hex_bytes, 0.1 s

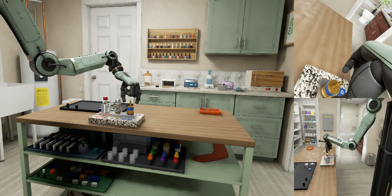R -88 193 1045, 0 100 1, 90 0 -43, 40, tips 19 16 148, 20 96 150, 8 53 88, -14 49 78. Base. Camera 1143, 0 17 99, 100 -2 0

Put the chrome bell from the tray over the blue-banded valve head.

8127DC7147F880F722A60800800800800800800800800800800800800800800800
